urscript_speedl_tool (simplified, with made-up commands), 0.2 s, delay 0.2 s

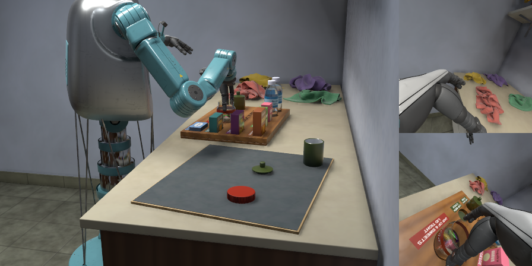R 100 394 1743, 1 100 3, 24 -3 97, 89, tips 15 -6 125, 23 96 127, 6 100 125. L -64 237 2236, 80 57 -18, -22 0 -98, 96, tips 15 12 123, 21 -106 124, 4 -106 125. Base. Camera 484, -1 28 96, 100 2 0

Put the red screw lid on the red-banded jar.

right: speedl(in_tool([-0.026, -0.125, -0.091, -0.02, -0.03, 0.20]), a=5)
right: rq_move(31)
right: set_thumb([0.000, 0.007, 0.005])
right: set_index([-0.004, -0.008, 0.000])
right: set_middle([0.000, -0.005, 0.000])
left: speedl(in_tool([0.000, 0.000, 0.000, 0.00, 0.00, 0.00]), a=5)
left: rq_move(0)
left: set_thumb([0.000, 0.000, 0.000])
left: set_index([0.000, 0.000, 0.000])
left: set_middle([0.000, 0.000, 0.000])
set_base([0.000, 0.000, 0.00])
